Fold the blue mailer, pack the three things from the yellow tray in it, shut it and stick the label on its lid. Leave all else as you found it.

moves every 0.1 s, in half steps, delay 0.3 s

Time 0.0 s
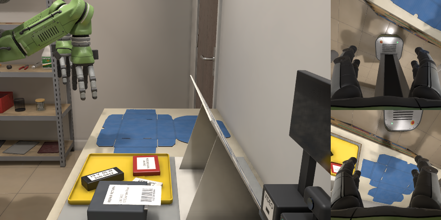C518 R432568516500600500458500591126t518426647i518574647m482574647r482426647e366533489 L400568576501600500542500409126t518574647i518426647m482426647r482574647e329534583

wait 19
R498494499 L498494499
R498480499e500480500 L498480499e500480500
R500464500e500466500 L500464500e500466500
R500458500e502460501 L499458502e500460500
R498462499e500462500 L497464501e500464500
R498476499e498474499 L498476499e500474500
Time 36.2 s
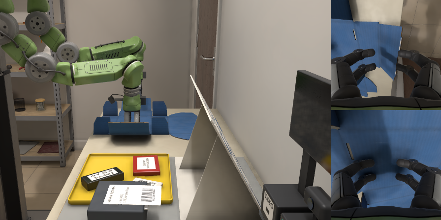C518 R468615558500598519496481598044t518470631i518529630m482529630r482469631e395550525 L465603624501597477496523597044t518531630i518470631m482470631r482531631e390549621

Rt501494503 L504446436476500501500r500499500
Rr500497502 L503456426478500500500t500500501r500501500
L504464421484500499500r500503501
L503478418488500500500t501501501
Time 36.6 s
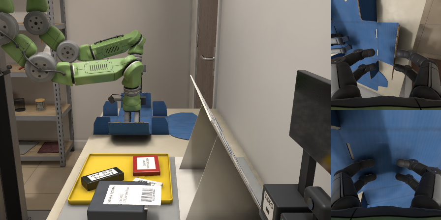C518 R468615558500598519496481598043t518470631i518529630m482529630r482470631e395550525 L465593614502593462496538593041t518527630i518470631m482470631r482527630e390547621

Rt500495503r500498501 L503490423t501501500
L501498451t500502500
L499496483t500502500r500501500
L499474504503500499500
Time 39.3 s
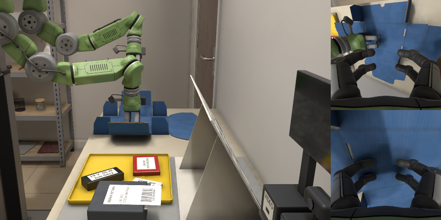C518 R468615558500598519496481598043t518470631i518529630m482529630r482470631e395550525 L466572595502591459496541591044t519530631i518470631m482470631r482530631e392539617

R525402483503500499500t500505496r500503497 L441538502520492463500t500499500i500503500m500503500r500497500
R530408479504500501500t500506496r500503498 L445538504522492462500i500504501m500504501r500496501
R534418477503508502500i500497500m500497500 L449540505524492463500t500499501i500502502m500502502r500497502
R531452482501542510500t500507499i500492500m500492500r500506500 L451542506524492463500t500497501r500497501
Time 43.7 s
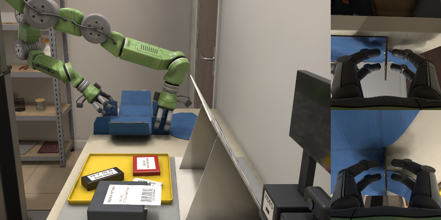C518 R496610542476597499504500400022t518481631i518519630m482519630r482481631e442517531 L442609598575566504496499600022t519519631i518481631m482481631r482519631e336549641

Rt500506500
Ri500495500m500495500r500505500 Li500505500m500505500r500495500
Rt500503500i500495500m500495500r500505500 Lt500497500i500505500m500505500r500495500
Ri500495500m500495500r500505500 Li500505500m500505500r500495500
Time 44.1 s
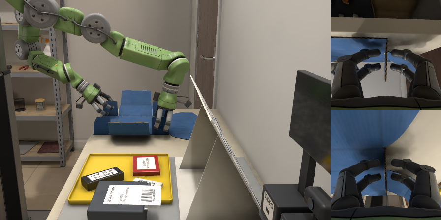C518 R495610542476597499504500400016t518485631i518517630m482517630r482483631e441517531 L441609598575566504496499600015t519515631i518484631m482484631r482517631e336549642

Rt500503500i500495500m500495500r500505500 Lt500497500i500505500m500505500r500495500
Rt500503500i500495500m500495500r500505500 Lt500497500i500505500m500505500r500495500
Rt500504500i500495500m500495500r500505500 Lt500496500i500505500m500505500r500495500
Rt500504500i500498500m500495500r500502500 Lt500496500i500505500m500502500r500498500
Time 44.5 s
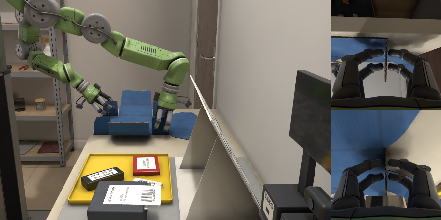C518 R496610542476597499504500400006t518488631i518511630m482511630r482489631e441517531 L441609598575566504496499600006t519511631i518489631m482489631r482511631e336549642

Rt500504500i500501500m500501500r500500499 Lt500497497i500506496m500507496r500493496
Rt500503497i500493495m500493495r500508495 Lt500491493i500515489m500515489r500485489
Rt500509493i500483489m500484489r500517489 Lt499486488i500522481m500523481r500477481
Rt500513489i500476482m500476482r500523483 Li500522482m500523482r500477482
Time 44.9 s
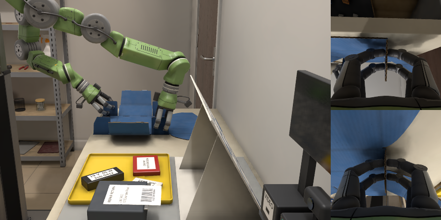C518 R496610542476597499504500400000t518492631i518508631m482508631r482492632e441517531 L441609598575566504496499600000t519508631i518493632m482492632r482508632e336549642

Rt500514489m500477482r500523482
hold
hold
hold
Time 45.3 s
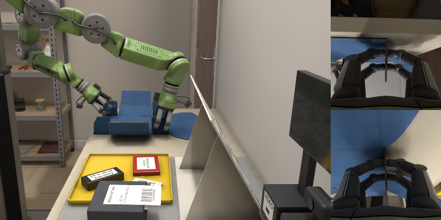C518 R496610542476597499504500400000t518493630i518507630m482507630r482493630e441517531 L441609598575566504496499600000t518507630i518493630m482493630r482507630e336549641

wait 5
R496498499500500493500e478524497 L502498501500500507500
R491496499501500484500e441548492 L504494501499500516500e500506471
R487492498501500477500 L504492501499500523500
R482492498501500472500 L506490499499500531500
R482492498501500469500 L508488498499500535500
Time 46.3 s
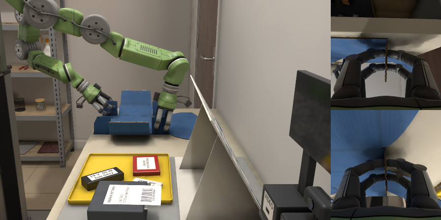C518 R496610543479598499504500400000t518493630i518507630m482507630r482493630e435522530 L442609598573569503496500600000t518507630i518493630m482493630r482507630e335548639

R481492500502500468500 L511490498499500538500
R481492500502500468500 L513492499498500539500
R479494498500500467500 L514492497498498539500
R478496500500500467500 L514492497498498539500
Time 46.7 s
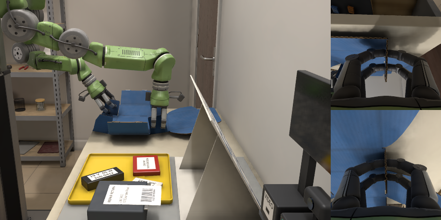C518 R493608542500600500504500400000t518493630i518507630m482507630r482493630e416533527 L443608598555583503496499600000t517507630i518494630m482493630r482507630e340552629

R477498502501498465500 L513492499499500538500
R477498502501498465500 L513494499499500538500
R477498502500498467500 L513494499499498538500
R477500502500498467500i500477482r500523484 L513496499499498538500
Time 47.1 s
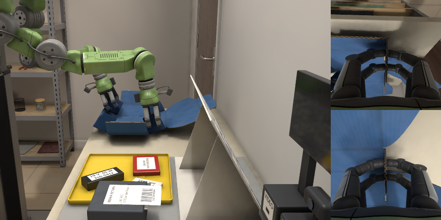C518 R490607542521598500502500400000t518493630i518507630m482507630r482493630e402539525 L444607598533594502496500600000t517508630i518494630m482493630r482508630e351555622

R477500502501498465500 L516498498499498538500
R478502500501500465500 L516498498498498539500
R477504502500498467500 L513500499498498539500
R477504502500498467500 L513500499499498538500
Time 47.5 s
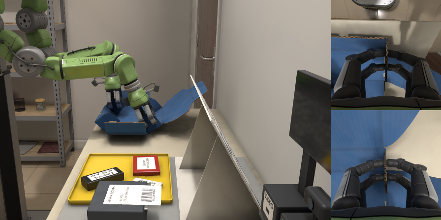C518 R487606542545590501503500400000t518493630i518507630m482507630r482493630e385545521 L446607598506600501497499600000t517508630i518494630m482493630r482508630e368555616

R478506500500498467500 L513502499500498536500
R478506500500498467500 L513502499500500536500t501486489i499522482m499522483r499477482
R478508500500500467500 L513504499499500538500
R480508501500500467500t500511491i500480485m500480486r500519487 L512504500500498536500
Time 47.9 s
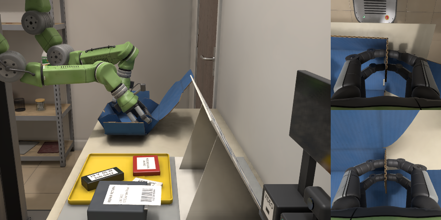C518 R484606542565576501502500400000t518493630i518507630m482507630r482493630e370548517 L448607598477597499497500600000t517508630i518494630m482493630r482508630e386550613

R486508503500498478500t500504497i500492495m500492495r500508496e479510489 L506502499501498524500t501486490i499522482m499522483r499477482e559456493
R492506504t500499500i500500501m500500501r500500501e489510495 Li499522482m499522483r499477482
R493504503499498497500i500501500m500501500r500499500e497508498 L498498499i499522481m499522483r499477482
Rt500498500i500502500m500502500r500498500 Li499522481m499522483r499477482
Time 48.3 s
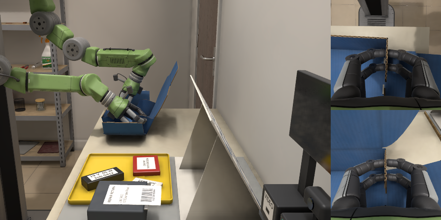C518 R480606541583556502502500400000t518493630i518507630m482507630r482493630e359551513 L450608598450587499497500600000t518508630i518494630m482493630r482508630e407540610

Rt500498499m500502499r500498499 Li499522481m499522483r499477482
Rt500495500i500505499m500505500r500495500 Li499522481m499522483r499477482
Rt500493500i500507499m500507500r500493500 Li499522481m499522483r499477482
Li499522481m499522483r499477482
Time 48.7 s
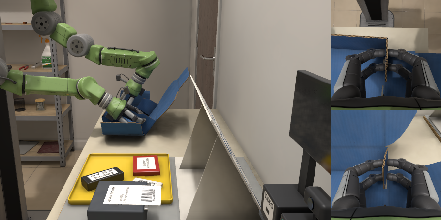C518 R480606542584555502503500400002t518491631i518509631m482509630r482491631e358552512 L450608598449586499497500600000t519507630i518494630m482493630r482508630e407539610

hold
Ri500501500
hold
R499506497500500500500
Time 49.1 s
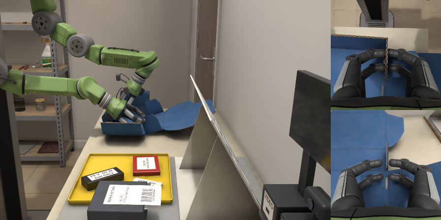C518 R480606542583555502503500400014t518485631i518515630m482514630r482485630e358552512 L450608598449586499497500600000t519508630i518494630m482493630r482508630e407539610

R505506496500500512500
R509504497498500525500
R514502500498500532500
R515500503499500535500
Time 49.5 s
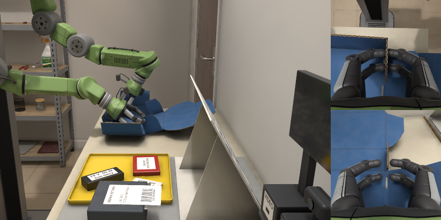C518 R480606542583555503503500400016t518484630i518516630m482516630r482484630e358552513 L450608598449586499497500600000t520508630i518494630m482493630r482508630e407539610

R515498503499500538500
R513498502499500538500
R513498502500500536500
R514498500500500536500
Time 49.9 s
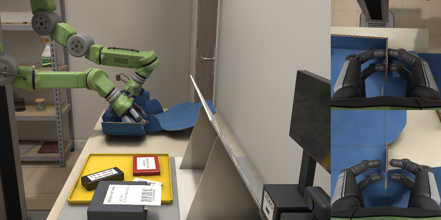C518 R482607542569572502503500400016t518484630i518516630m482516630r482484630e367550516 L450608598449586499497500600000t520507630i518494630m482493630r482508630e407539610

R514498500497500537500
R513500499497500537500
R514500500500500536500
R514500500500500536500 Li499523481m499522484r499477482
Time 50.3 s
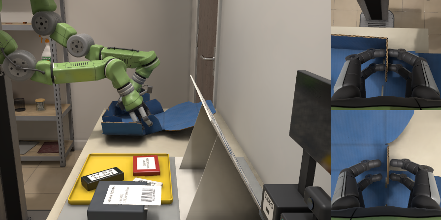C518 R485608542547588502503500400016t518484630i518516630m482516630r482484630e381547520 L450608598449586499497500600000t520507630i518494630m482493630r482508630e407539610

R514500500497500537500
R514500500497500537500
R513500502500500536500
R513500502500502536500
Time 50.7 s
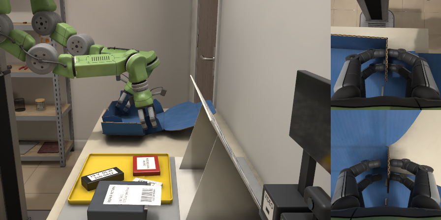C518 R488608542521598501503500400016t518484630i518516630m482516630r482484630e399541524 L450608598449586499497500600000t520507630i518494630m482493630r482508630e407539610

R514500500499500535500
R514498500498500532500
R507496500498500521500
Re527488503
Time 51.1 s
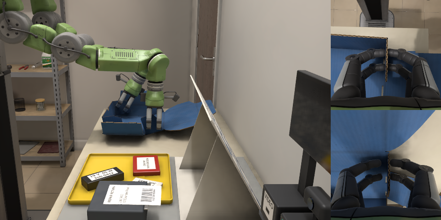C518 R490609542490599500503500400016t518484630i518516630m482516630r482484630e426528528 L450608598449586499497500600000t520507630i518494630m482493630r482508630e407539610

hold
R497496501501500498500
hold
hold
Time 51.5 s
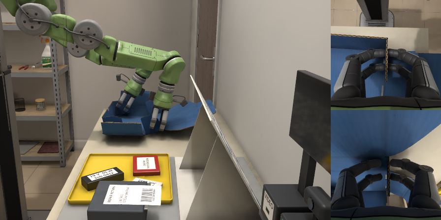C518 R492609542477597499503499400016t518484630i518516630m482516630r482484630e434522529 L450608598449586499497500600000t520507630i518494630m482493630r482508630e407540610

hold
L497502501
hold
hold
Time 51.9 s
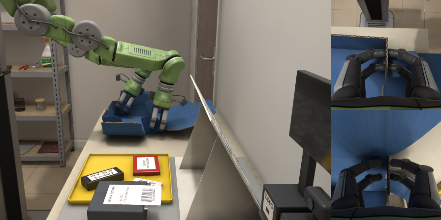C518 R492609542477597499503500400016t518484630i518516630m482516630r482484630e434523529 L450608598449586499497500600000t520507630i518494630m482493630r482508630e407540610

hold
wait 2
R496500495500504500500t500506500i500495500m500495500r500505500
R494500491500508500500
Rr500505500
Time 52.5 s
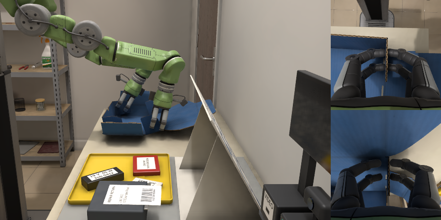C518 R492609542477597499503500400016t518484630i518516630m482516630r482484630e434523529 L450608598449586499497500600000t520507630i518494630m482493630r482508630e407540610

Rt500503500i500495500m500495500r500505500
R497498498t500503500i500495500m500495500r500505500
Rt500503500i500495500r500505500
Rt500504500i500495500m500495500r500505500
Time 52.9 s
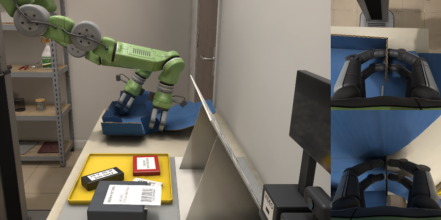C518 R491609541477597500499500400006t518489630i518511630m482511630r482489631e433523528 L450608598449586499497500600000t520507630i518494630m482493630r482508630e407540610

R497498501501500496500t500501499i500496498m500496498r500504498 Lt499489492i500518485m500517489r500482487
R493496500501500484500t500507494i500487491m500487491r500513491 Lt500496498i500507496m500506497r500493497
R487492501500500471500t500513489i500479483m500479483r500521483 L497498501500500500500t500501500i500500501m500500501r500500501
R483488501499500466500t500514488i500478482m500478482r500523482 L494494501500500486500t500502500i500499500m500499500r500501500
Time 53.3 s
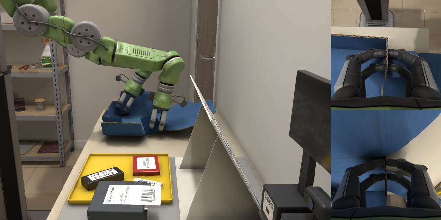C518 R491609541478597500499500400000t518492631i518508632m482508631r482492632e433523528 L450608598449586499497500600000t520507630i518494630m482493630r482508630e407540610

R480488501500500464500t500514490 L492490502501500472500t500502500i500498500m500498500r500502500
R480488501501500462500m500478483 L490486501500502467500t500502499i500497499m500498499r500502499
R480490501499500461500 L493484500500502464500t500505500i500493500m500494500r500506500
R483492501499500461500 L496484499500500464500t499508499i500491500m500491500r500508500
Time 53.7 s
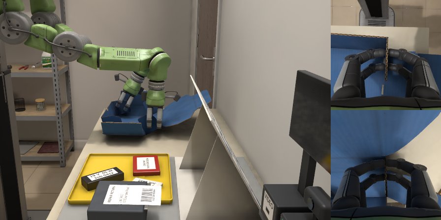C518 R490608541499600500499500400000t518493629i518507630m482507630r482493630e418531527 L450608598455589499497500600002t519510631i518493631m482492631r482509631e404541611

R483494501499500461500 L496486499501500465500t499506500i500493500m500493500
R483496501499500461500 L493488500501502465500t499502500m500496500
R481498500498500463500 L493486500501502465500
R479500498498500463500 L493486500500502464500e429502513
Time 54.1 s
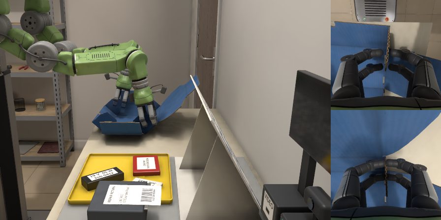C518 R487605541527596500499500400000t518493630i518507630m482507630r482493630e397540524 L449605598481598499498500600015t519516630i518486631m482485630r482515630e388547613

R479500498499500461500e421526479 L493488500500502464500e457492510
R480500501500500460500e456518488 L493488500500500464500e429504518
R481504500501500462500 L490488501500500464500
R487504501500498474500 L493488500500502464500
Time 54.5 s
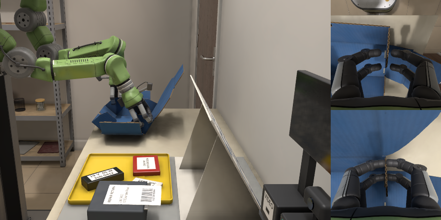C518 R484604541552585499499500400000t518493630i518507630m482507630r482493630e379545520 L449602598507600500499500600018t518517631i518483631m482483630r482517630e372551615

R493508500 L493490500500502464500
R500506500 L493488500500500464500
L494488501501500465500
Re494512498 L497494501501502477500
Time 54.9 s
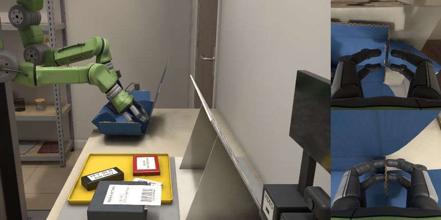C518 R481604541569573500499500400000t518493630i518507630m482507630r482493630e367548516 L448599599533594500500500600018t518517631i518483631m482483630r482517630e357552619

L498498499
hold
hold
hold
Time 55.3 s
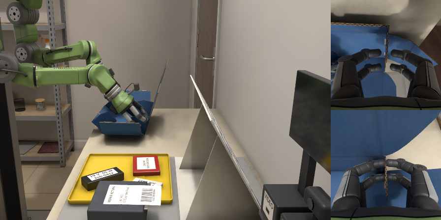C518 R481605541569572500500500400000t518493630i518507630m482507630r482493630e366548516 L448597599552586500501499600018t518517631i518483631m482483630r482517630e344550625

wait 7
L509498501t500493500i500505500m500505500r500495500
L518498502
L521498502500502500500i500505500r500495500
L518498502t500496500i500505500m500505500r500495500
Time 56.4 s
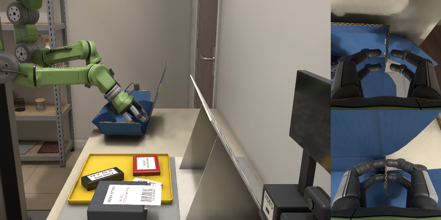C518 R481605541569572500500500400000t518493630i518507630m482507630r482493630e366548516 L448597599552586500501500600018t518517631i518483631m482483630r482517630e344550625

L509498501500502500500i500505500m500505500r500495500
L503498499t500497500i500505500m500505500r500495500
Lt500497500i500505500m500505500r500495500
Rt501513490i500477482m500478484r500522484 L503500499t500501500i500501500m500502500r500498500
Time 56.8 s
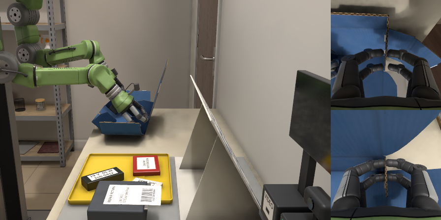C518 R481605541569572500500500400000t518493630i518507630m482507630r482493630e366548516 L452597599551586500502499600005t518510631i518488631m482488630r482512631e347551623

R504504501 L513500499t500495496i500509494m500508495r500492495
R510504499 L524502499t500489491i500518487m500516488r500484488
R516504501 L533504500500498500500t500484487i500523481m500521482r500478482
R518504502 L536504500t500485489i500522484m500520484r500479484
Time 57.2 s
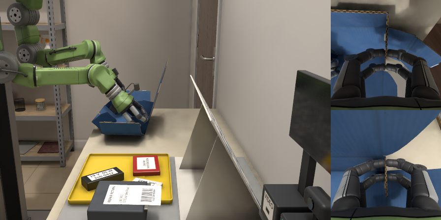C518 R481605541569572500500500400000t518493630i518507630m482507630r482493630e366548516 L452596599552586499502500600000t518508631i518492631m482493631r482507631e347551623

R519504500 L536504500498498499500t501484489i500523483m500521485
R519504500 L536506500498496499500
R518504502 L537508498
R521504502499498497500 L537510498i500523482r500479484
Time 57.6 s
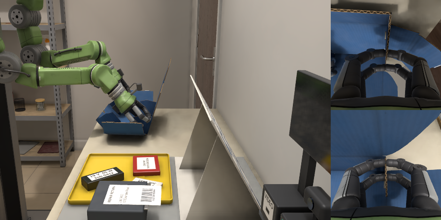C518 R484605541569572500499500400000t519493630i518507630m482507630r482493630e369549517 L459597599551586500502500600000t518507630i518493630m482495628r482505629e353553620

R522504503 L534510499500496500500
R521504504501498498500i500477481 L532510499
R515504503501498491500 L527510499
R511506502499498483500 L525508498
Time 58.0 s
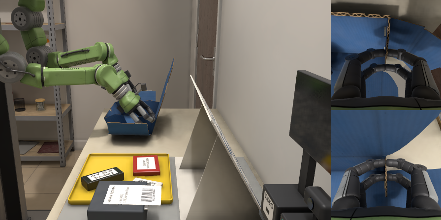C518 R488605541569572500500500400000t519493630i518507630m482507630r482493630e372549518 L466599599551586500500500600000t519507630i518493630m482495629r482505629e361554618

R506506502500498481500 L524510499499496497500
R506506502500498481500 L523512501
R506506502500498481500 L522512500498496499500
R506506502499498483500 L520514499
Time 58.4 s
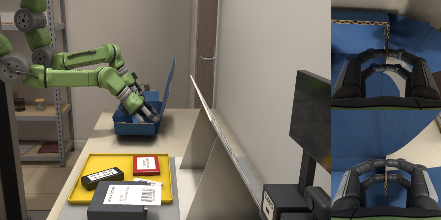C518 R493605542574567501501500400000t519493630i518507630m482507630r482493630e374550519 L473601599551586501499500600000t519507630i518493631m482495629r482505629e367554616

R502506501499500483500 L513514499499498504500t499485490i501524481
R496506502501500484500 L506514499500498512500
L501516498500498519500
R497504501 L500520500498498521500
